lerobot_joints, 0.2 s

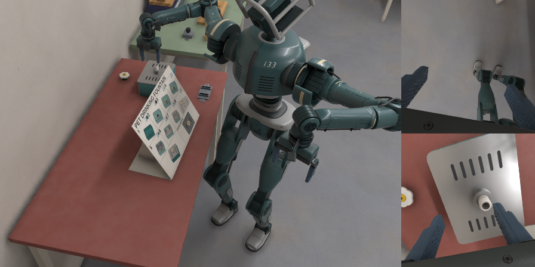R joints 93 137 -98 107 -93 86 -56, 82 -616 167, -2 2 -100, -45 89 3, 70. L joints 136 68 -120 110 -71 97 -142, 393 341 342, 0 0 -100, 0 -100 0, 110. Torso joints 443. Base. Camera 1210 627 1268, -56 -45 -70, -65 76 3
{"right_j1.pos": 92.6, "right_j2.pos": 136.9, "right_j3.pos": -98.4, "right_j4.pos": 106.8, "right_j5.pos": -93.3, "right_j6.pos": 85.7, "right_j7.pos": -56.4, "right_grip.pos": 64, "left_j1.pos": 135.8, "left_j2.pos": 68.3, "left_j3.pos": -119.9, "left_j4.pos": 109.8, "left_j5.pos": -70.6, "left_j6.pos": 97.1, "left_j7.pos": -141.5, "left_grip.pos": 100, "t1.pos": 443.4, "forward.pos": 0.0, "left.pos": 0.0, "turn_left.pos": 0.0}

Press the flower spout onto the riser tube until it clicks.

{"right_j1.pos": 92.9, "right_j2.pos": 128.1, "right_j3.pos": -99.4, "right_j4.pos": 93.1, "right_j5.pos": -91.8, "right_j6.pos": 84.0, "right_j7.pos": -56.2, "right_grip.pos": 69, "left_j1.pos": 135.8, "left_j2.pos": 68.2, "left_j3.pos": -119.9, "left_j4.pos": 109.7, "left_j5.pos": -70.6, "left_j6.pos": 97.2, "left_j7.pos": -141.5, "left_grip.pos": 100, "t1.pos": 442.8, "forward.pos": 0.1, "left.pos": 0.0, "turn_left.pos": 0.0}
